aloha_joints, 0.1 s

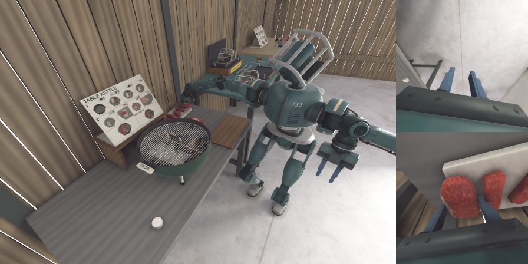R joints 104 103 -121 41 -91 53 -162, 122 -892 56, 2 -43 -90, 96 25 -10, 73. L joints 99 74 -70 125 -86 101 50, 391 304 278, 31 0 -95, 1 100 1, 34. Torso joints 282. Base. Camera 1012 305 856, -52 -60 -61, -72 69 -7
[1.727, 1.283, -1.227, 2.177, -1.498, 1.758, 0.879, 0.31, 1.808, 1.802, -2.119, 0.724, -1.593, 0.927, -2.834, 0.66, 0.282, 0.000, 0.000, 0.000]

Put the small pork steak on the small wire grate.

[1.728, 1.284, -1.227, 2.176, -1.498, 1.758, 0.878, 0.31, 1.736, 1.861, -1.891, 0.827, -1.732, 1.034, -2.796, 0.61, 0.282, 0.000, 0.000, 0.000]
